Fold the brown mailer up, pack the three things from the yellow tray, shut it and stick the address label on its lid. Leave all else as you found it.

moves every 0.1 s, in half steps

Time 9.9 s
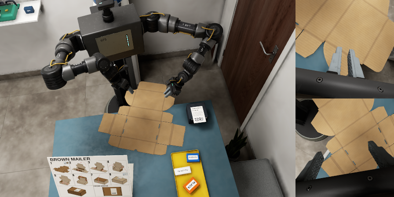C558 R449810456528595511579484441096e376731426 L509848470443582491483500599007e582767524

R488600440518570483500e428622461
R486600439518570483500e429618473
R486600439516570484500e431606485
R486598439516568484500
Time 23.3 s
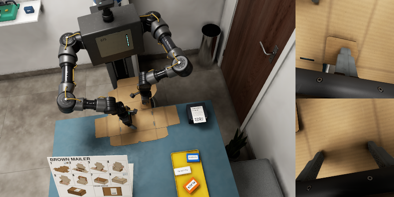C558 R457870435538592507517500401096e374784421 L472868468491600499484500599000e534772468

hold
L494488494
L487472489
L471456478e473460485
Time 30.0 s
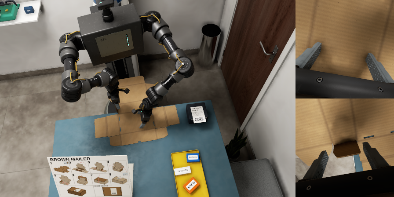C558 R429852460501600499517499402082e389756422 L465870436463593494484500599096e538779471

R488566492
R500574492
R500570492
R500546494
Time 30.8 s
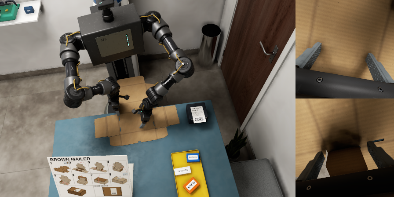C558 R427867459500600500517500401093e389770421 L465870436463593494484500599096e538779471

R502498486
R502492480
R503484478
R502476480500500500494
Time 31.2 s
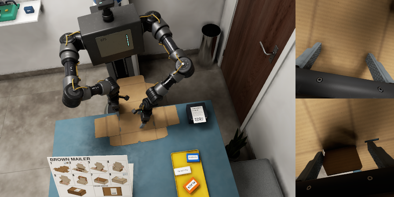C558 R428865457500600500517500402093e387768421 L465870436463593494484500599096e538779471

R503470478
R504466474500500500488
R504464466
R506464460
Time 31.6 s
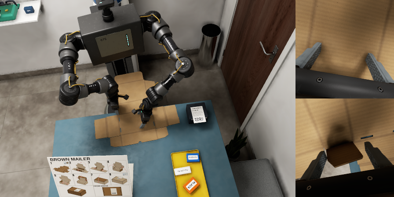C558 R428857454500600501517501402082e385762420 L465870436463592493483500599096e538779471

R508468454
R509472450496502499492
R508480446
R509486444498500499490
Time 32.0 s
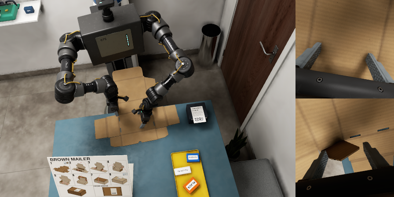C558 R429851447500600501517501401070e381756420 L465870436463592493483500599096e538779471

R510494440
R510500440498500499489e492488500
R510506442
R509510446
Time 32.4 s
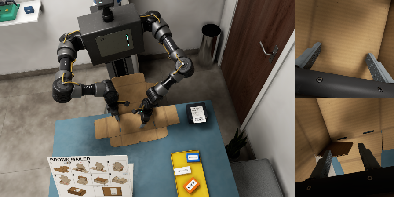C558 R431851437500600501517501401057e379754420 L465870436462592493483500599096e538779471

R506516456498500499497
R505516464
R504516474
R503514484498500499506
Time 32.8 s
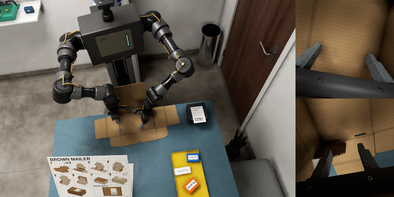C558 R432852431500600501517501401054e379755420 L465870436463592493483500599096e538779471

R499504504
R496494526498500499512
R493490542
R491496548
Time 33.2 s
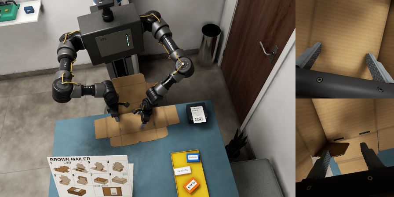C558 R431850435500600500517500401066e379754420 L465870436463592493483500599096e538779471

R491504550
R492508552
R491512554
R493506550500500500504 L499526504
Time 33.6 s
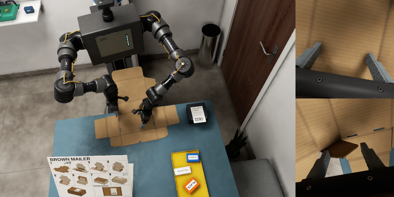C558 R429850446500600500517500401066e381754420 L465870436463592493483500599096e538779471

R495474528 L498504506
R503442503501500498530 L500476506502502501464e508474500
R522450482502500486500e463462499 L522448505500502500500
R541478475506498473500e447498496 L550430501
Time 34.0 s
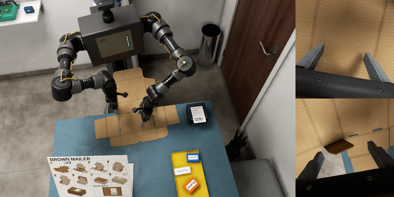C558 R430843448503600500516500401094e380749421 L466865436463593494484499599085e539775471

R551500470507498464500 L576428499501500498500
R555506465506500462500 L592432495
R558506464506500460500 L599432491501500498500
R554506467508500461500 L599436493501502496500
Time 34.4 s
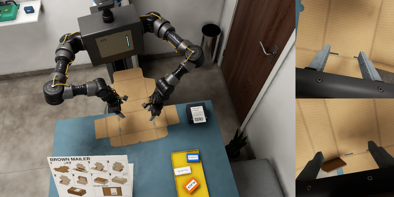C558 R442843441530595505517500402096e368755419 L485850435464593494483500599060e551764479

R554504467506500460500 L598434495
R554506469506500462500 L598432495
R564514476504500468500 L597432497501500498500e537446543
R573524487503500478500 L592432502501500496500e531444541
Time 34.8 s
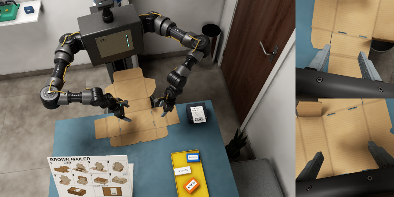C558 R451844436549587509517500402096e359766419 L502838435465594495484500599060e560754487

R588536500502500488500 L579426523500500494500e534440551
R596546513 L565420546497498491500
R601550519 L555414559495500488500
R598552520 L554412563495500488500
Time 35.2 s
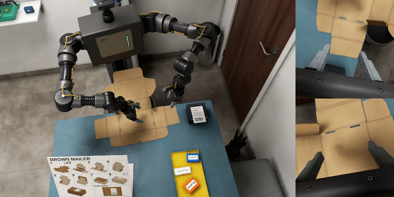C558 R471853437553584510518500402096e374775420 L517821443471595492484503599060e567743499

R593552519 L552412562497500489500
R583552516 L550414560497500489500
R569550513 L551414558497500489500e518438577
R553548510 L550418555497500489500e510432576
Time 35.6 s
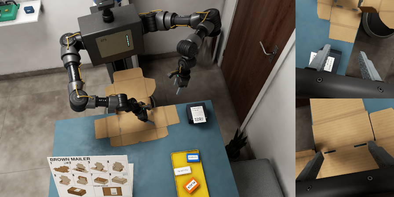C558 R487863440553584510517500402096e390783423 L527804454478597489484507598060e573733514

R531532508 L532444539
R511514505 L511476518
hold
L499502496
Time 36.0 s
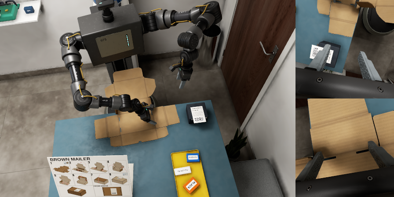C558 R489866441553584509517500402096e395786425 L530799458480597489484508598060e573727520

hold
hold
hold
R499500504 L499498504
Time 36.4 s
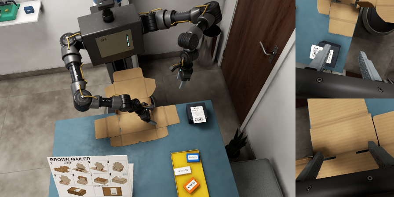C558 R490866441553584509517500402096e395786425 L530799458480597489484508598060e573727520

R498500506 L499498504
hold
hold
hold
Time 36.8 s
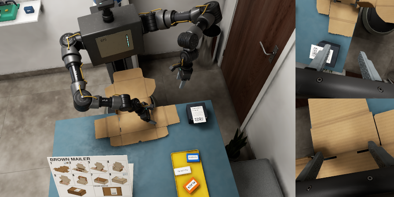C558 R489866441553584509517500402096e395786425 L530799459480597489484508598060e573727521

R500510500500498500494
R499520502500496500500
R499524502
R500518500
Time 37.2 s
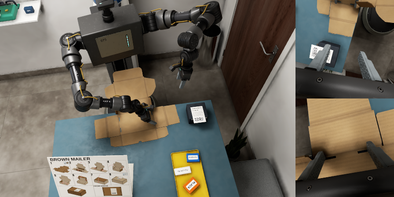C558 R489869442553584510519500402090e395788426 L530799459480597489484508598060e573727521

R502510501501498498488
R502506501500498500476
R504504501500500500500
R504504501500502500490
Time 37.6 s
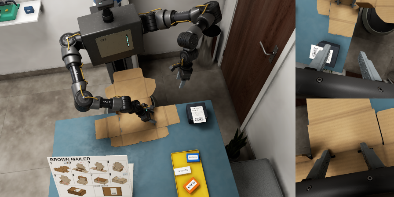C558 R490870442553584511520500402066e395788426 L530799459480597489484508598060e573727521

R506504502
R504504499 L500500500
R504504499498500499485
hold
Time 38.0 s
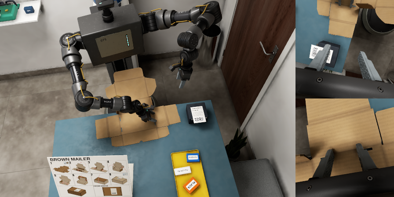C558 R490870442554584511519500402048e396789426 L530799459480597489484508598060e573727521

hold
hold
R500504500499500502492
hold
hold
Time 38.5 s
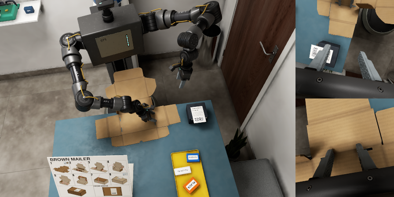C558 R490870442553584511519500402048e396789426 L530799459480597489484508598060e573727521

R498500499500500500500
R495498496500502500500
R494498486500516500500
R498498472500530500500
R500498466500538500500
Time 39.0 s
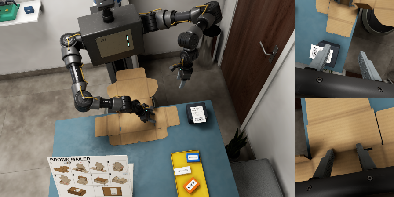C558 R490870439554584506510500400048e395789426 L530799459480597489484508598060e573727521

R499498464500540500500
R496500465500540500500
R495500463500542500500
R490498463500542500500
